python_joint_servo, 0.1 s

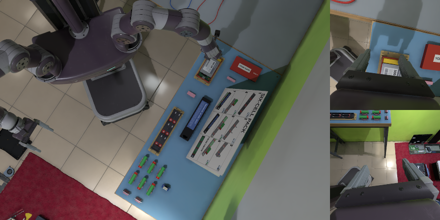R joints 55 16 29 123 79 44 3, 339 -324 191, 57 38 -73, 68 -72 15, 94. L joints 63 34 51 74 -58 21 -60, 187 585 32, -20 27 -94, 79 61 1, 80. Torso joints 751. Base. Camera 609 141 1537, -15 7 -99, 36 93 1
right.servo_j([0.967, 0.280, 0.513, 2.152, 1.374, 0.769, 0.058])
right.gripper.move(0.094)
left.servo_j([1.098, 0.595, 0.898, 1.291, -1.012, 0.366, -1.050])
left.gripper.move(0.080)
torso.move(0.751)
base.move(0.000, 0.000, 0.000)

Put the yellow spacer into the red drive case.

left.servo_j([1.097, 0.569, 0.875, 1.327, -0.987, 0.373, -1.077])
left.gripper.move(0.083)
